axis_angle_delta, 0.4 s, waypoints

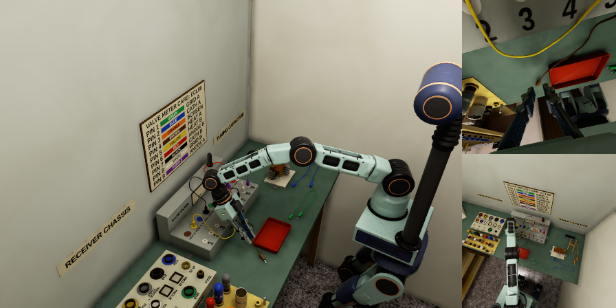R 452 334 91, -56 -8 -83, 13 -99 0, 23. Base. Camera -104 1265 1226, 47 -68 -56, -83 -56 0

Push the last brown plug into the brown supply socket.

position: -0.2 0.1 -3.4; rotation: -0.07 1.00 0.01 5.8
base: 0.0 0.0 0.0
